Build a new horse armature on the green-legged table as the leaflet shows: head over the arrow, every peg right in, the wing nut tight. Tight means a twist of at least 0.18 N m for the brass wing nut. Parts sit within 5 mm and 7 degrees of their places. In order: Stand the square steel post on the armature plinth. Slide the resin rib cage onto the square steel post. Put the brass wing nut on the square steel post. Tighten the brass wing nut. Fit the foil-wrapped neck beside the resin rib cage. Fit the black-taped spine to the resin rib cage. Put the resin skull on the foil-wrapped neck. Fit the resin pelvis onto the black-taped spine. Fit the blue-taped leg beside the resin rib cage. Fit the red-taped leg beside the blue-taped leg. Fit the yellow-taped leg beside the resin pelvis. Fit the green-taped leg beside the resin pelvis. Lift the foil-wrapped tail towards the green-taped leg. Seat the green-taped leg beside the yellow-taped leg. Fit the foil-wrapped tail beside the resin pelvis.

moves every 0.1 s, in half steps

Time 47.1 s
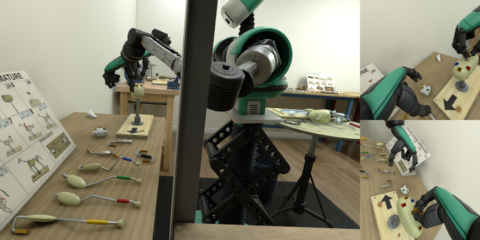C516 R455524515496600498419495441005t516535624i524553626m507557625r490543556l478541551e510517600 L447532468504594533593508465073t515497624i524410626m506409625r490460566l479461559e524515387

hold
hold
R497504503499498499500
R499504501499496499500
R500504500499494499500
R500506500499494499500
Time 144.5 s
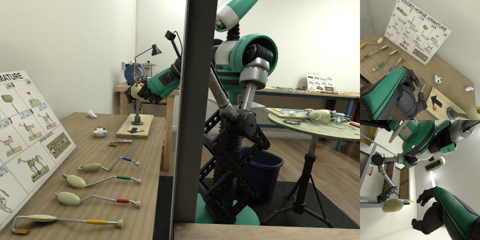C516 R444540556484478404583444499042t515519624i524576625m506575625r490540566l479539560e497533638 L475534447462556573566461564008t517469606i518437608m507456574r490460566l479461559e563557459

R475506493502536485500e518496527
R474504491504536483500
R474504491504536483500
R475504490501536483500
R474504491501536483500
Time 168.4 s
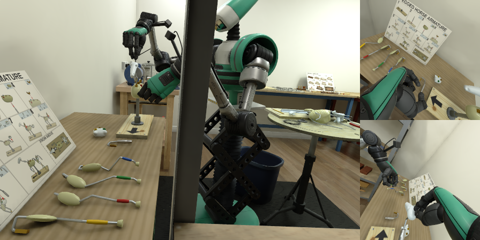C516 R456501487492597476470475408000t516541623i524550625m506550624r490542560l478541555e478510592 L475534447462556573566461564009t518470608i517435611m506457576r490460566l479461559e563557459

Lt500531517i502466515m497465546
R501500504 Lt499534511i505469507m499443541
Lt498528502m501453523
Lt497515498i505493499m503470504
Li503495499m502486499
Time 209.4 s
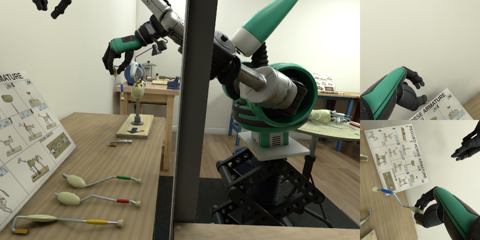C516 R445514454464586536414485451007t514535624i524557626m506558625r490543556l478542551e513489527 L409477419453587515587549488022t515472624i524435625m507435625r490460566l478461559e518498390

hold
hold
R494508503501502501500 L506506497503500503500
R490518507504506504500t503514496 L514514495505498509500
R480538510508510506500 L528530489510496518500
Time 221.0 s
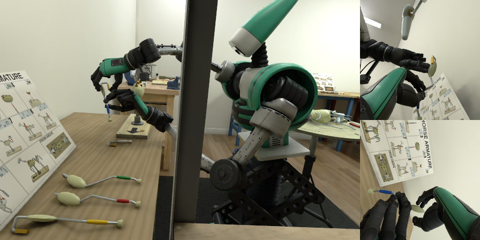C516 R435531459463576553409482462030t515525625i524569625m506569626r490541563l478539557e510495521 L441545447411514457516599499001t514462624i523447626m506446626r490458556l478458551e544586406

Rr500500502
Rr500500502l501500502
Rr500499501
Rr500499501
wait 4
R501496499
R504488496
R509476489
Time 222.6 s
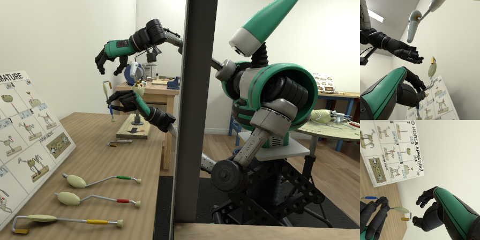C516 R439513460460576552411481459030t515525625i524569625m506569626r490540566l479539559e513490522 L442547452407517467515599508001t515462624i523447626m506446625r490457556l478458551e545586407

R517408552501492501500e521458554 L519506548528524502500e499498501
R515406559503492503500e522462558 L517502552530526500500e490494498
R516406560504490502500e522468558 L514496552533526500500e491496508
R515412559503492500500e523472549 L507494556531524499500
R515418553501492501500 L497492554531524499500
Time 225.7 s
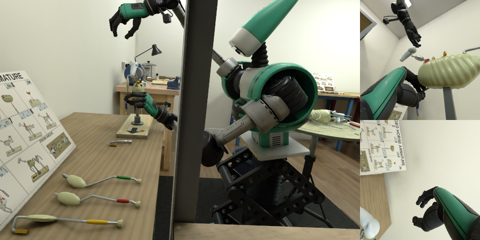C516 R445482480453573550416480450030t515525625i524569625m506569626r490540566l479539559e521478541 L448550496400501502502588548001t514462624i523447626m506446625r489457556l478458551e527573427

L499500501502496511500e487484509
hold
R501498499
hold
hold
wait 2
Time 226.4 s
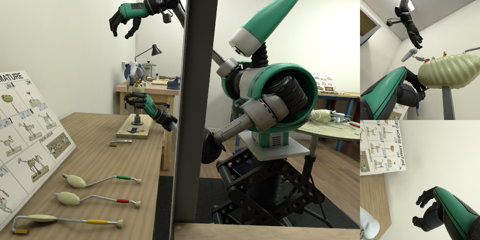C516 R445482480453573550416480450030t515525625i524569625m506569626r490540566l479539559e521478541 L448550496400497500498588548001t514462624i523447626m506446625r489457556l478458551e525571428

L501502501e494494500
L501504501501498499500e493490501
L501506499e491490502
L501508499500498497500e494492503
L500510500e494492503
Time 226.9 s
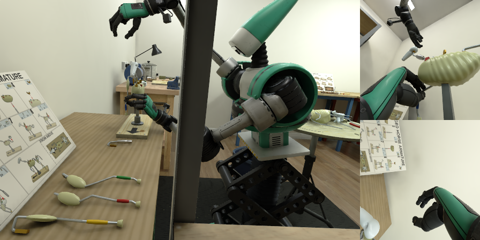C516 R445482480453573550416480450030t515525625i524569625m506569626r490540566l479539559e521478541 L448551496400498499498587549001t514462624i523447626m506446625r489457556l478458551e524569428

L500508500e494492503
L501508501e493492501
L500506500e493492501
hold
hold
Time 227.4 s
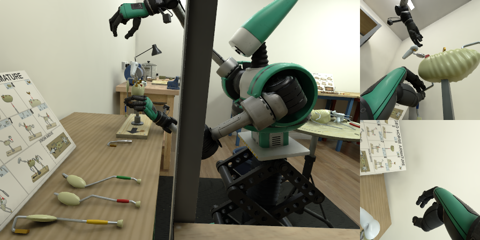C516 R445482480453573550416480450030t515525625i524569625m506569626r490540566l479539559e521478541 L448553496400498499498587549001t514462624i523447626m506446625r489457556l478458551e523567428

hold
hold
hold
hold
L501504499
L501506499
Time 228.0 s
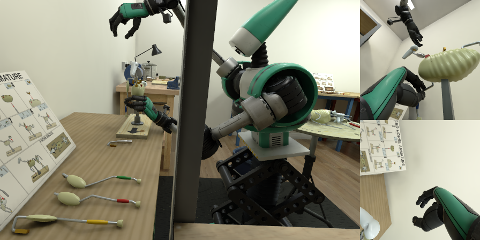C516 R445482480453573550416480450030t515525625i524569625m506569626r490540566l479539559e521478541 L448554496400499499498587549001t514462624i523447626m506446625r489457556l478458551e523567428

L501510499
L500510500501498501500
L500510500
L500508500
hold
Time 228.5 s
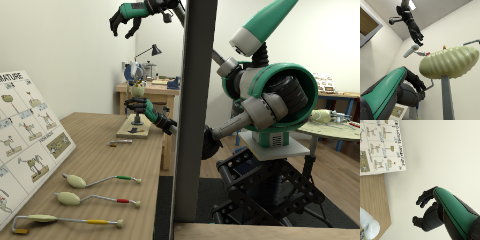C516 R445482480453573550416480450030t515525625i524569625m506569626r490540566l479539559e521478541 L448555496400497498497587549001t514462624i523447626m506446625r489457556l478458551e523568429

L499508499
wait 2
L497508500499500499500
hold
L499506499499502496500
L497504497499504493500
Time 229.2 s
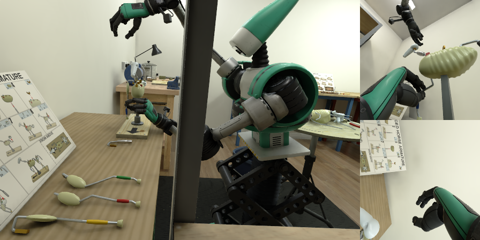C516 R445482480453573550416480450030t515525625i524569625m506569626r490540566l479539559e521478541 L448556496400499500499587549001t515462624i523446626m506446625r489457556l478458551e524568429

L497500497500504492500
L500496497500506492500
L502494496502504493500
L500496497500502494500
L500498500500502497500
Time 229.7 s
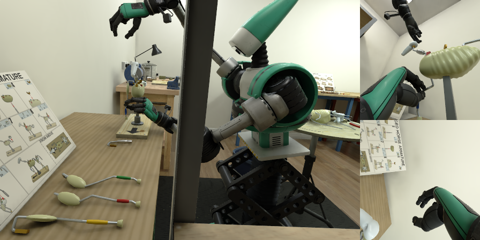C516 R445482480453573550416480450030t515525625i524569625m506569626r490540566l479539559e521478541 L448556495400505503506587549001t514462624i523447626m506445625r489457556l478458551e523569426

Lt503489496i499507497
hold
hold
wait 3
Lt502490497i499505498m500505498
Lt501496499i499502499m500502499
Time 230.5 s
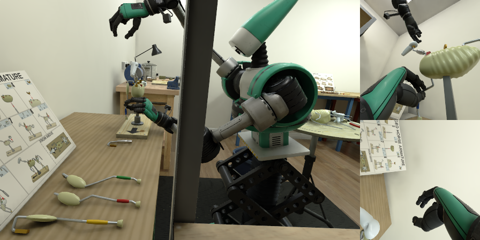C516 R445482480453573550416480450030t515525625i524569625m506569626r490540566l479539559e521478541 L448556495400505503506587549002t515462624i524447625m506446625r489457556l478458551e523569425

Lt500501500i500499500m500499500
Lt500501500
Lt500502500i500498500m500498500
Lt500502500i500498500m500498500
Lt500504500i500495500m500495500
Lt500507500i500490500m500492500r500500503l500500503
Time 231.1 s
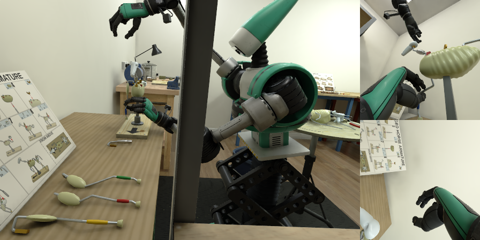C516 R445482480453573550416480450030t515525625i524569625m506569626r490540566l479539559e521478541 L448556495400505503506587549008t514466624i524444626m506442625r489457556l478458551e523569425

Lr500502506l501502505
Lt501503500r500501504l501503506
Lr500502506l501501503
Lr501502503l500500502
Lr501502503l500500502
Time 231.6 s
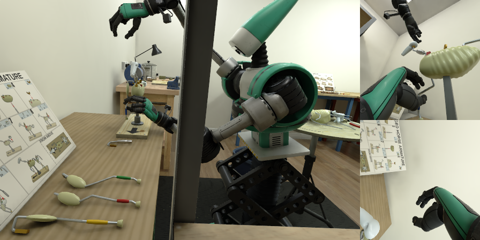C516 R445482480453573550416480450030t515525625i524569625m506569626r490540566l479539559e521478541 L448556495400505503506587549021t515471624i524435626m506436625r490460564l478460557e523569425

Lr500500502
hold
Ll501500501
Lr500500501
hold
Ll500501501
L507500499
L514500495
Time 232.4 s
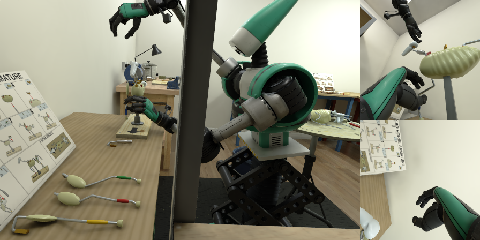C516 R445482480453573550416480450030t515525625i524569625m506569626r490540566l479539559e521478541 L449556495400505503506587549021t515471624i524435626m506436625r490460566l479461560e523569425

L527502492
L539502487
L548496481500506497500
L548490476502510493500e504506448
L535488474505512493500
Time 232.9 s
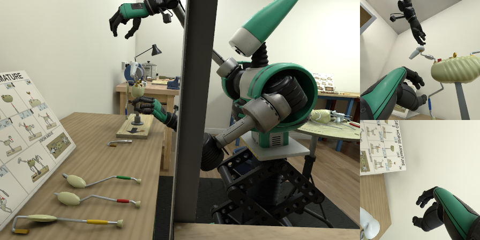C516 R445482480453573550416480450030t515525625i524569625m506569626r490540566l479539559e521478541 L459555491401509508512586550021t515471624i524435626m506436625r490460566l479461560e525571417

L519488473506512495500
L503494476506510497500
L495500483506504500500
L495504491
hold
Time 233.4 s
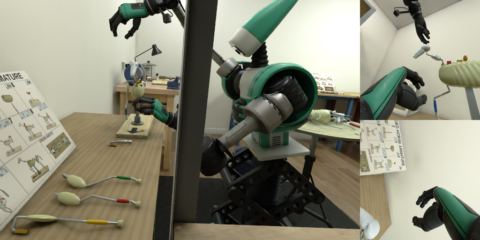C516 R445482480453573550416480450030t515525625i524569625m506569626r490540566l479539559e521478541 L459555487401510514515584552021t515471624i524435626m506436625r490460566l479461560e526571409

hold
hold
B500500502
B500500510
B500500524
B500500539
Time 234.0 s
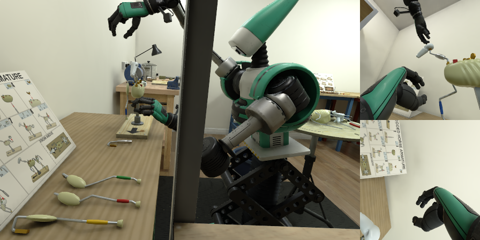C516 R445482473451573548418480446030t515525625i524569625m506569626r490540566l479539559e519478539 L459555481401510509513584553021t515471624i524435626m506436625r490460566l479461560e528571407

B500500553
B500500563
B500499572
B501499577
B501500580
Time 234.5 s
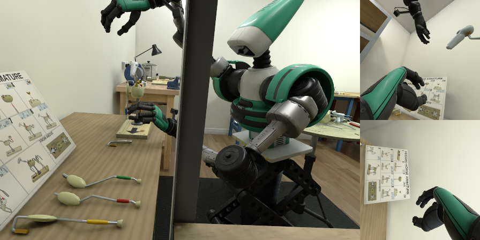C516 R449482438441573535433480428030t515525625i524569625m506569626r490540566l479539559e507478520 L461555448402509485500584555021t515471624i524435626m506436625r490460566l479461560e544571394

B501500578
B500500574
B500500567
L501498501 B500500557
B500500545
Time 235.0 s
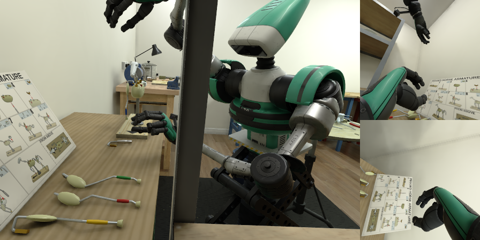C516 R462482404435573520452481415030t515525625i524569625m506569626r490540566l479539559e498478497 L471555417408509463487584553021t515471624i524435626m506436625r490460566l479461560e565571384

B500500530
B500500515
hold
hold
hold
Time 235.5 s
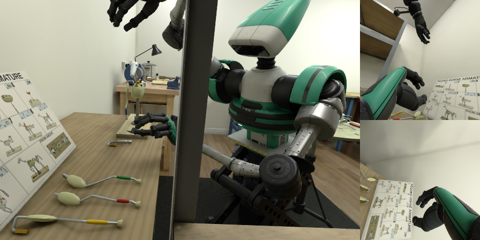C516 R464482399434573517455480413030t515525625i524569625m506569626r490540566l479539559e497478491 L473555412409510459485584552021t515471624i524435626m506436625r490460566l479461560e571571382

hold
R501502489500496497500t500499499i500501500m500501499 L503500497501504499500t500501500m500499500
R500506476500492494500t500498499i500502500m500502499 L504502496506508497500
R498514453499486490500t500498500m500502500 L507506493510516493500
R496520436499480484500 L510510491513522491500
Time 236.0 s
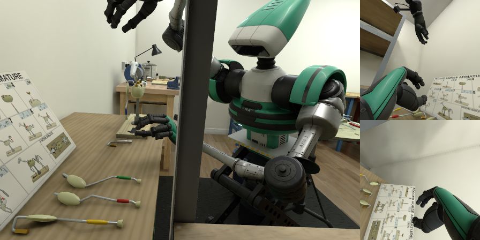C516 R464484393437577513460483410033t515523624i524571625m506571625r490540566l479539559e497479488 L474556412407514467492582557023t515472624i524435626m506435625r490460566l479461560e573572380

R494528422498476480500 L513510488515526489500
R492536422498476480500 L515512487518530490500
R488552430497478481500 L515512487519532488500
R482566441495480483500 L515512487519532488500e550478450
R479580452495482483500 L512510492518532487500
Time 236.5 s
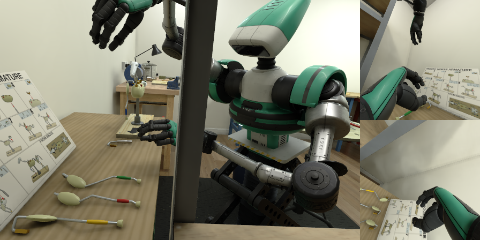C516 R462497374450586501476487404034t515523625i524571625m506571625r490540566l479539559e497488476 L477559410404527495516571569023t515472624i524435626m506435625r490460566l479461560e585569369

R475590460494484484500e479546489 L510510499518532487500
R475594466494486484500 L507506507519530488500
R473594473494488487500 L503502516519530488500
R474596480494492487500 L500500524519530485500
R475600487495494488500 L498500528519530485500
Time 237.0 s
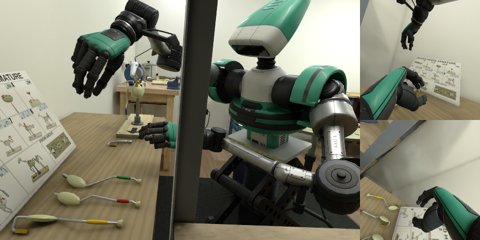C516 R455521367461592492484485402034t515523625i524571625m506571625r490540566l479539559e492501473 L478561415410536526543555571023t515472624i524435626m506435625r490460566l479461560e593564361

R476600494496496490500 L498498531521532487500e507474481
R477600499498496491500 L498498531521530487500
R477600502496496493500e481548512 L498500531519530485500
R477602502495496491500e484548509 L495502531521530487500
R477602502495498491500e488550505 L491504529520532490500
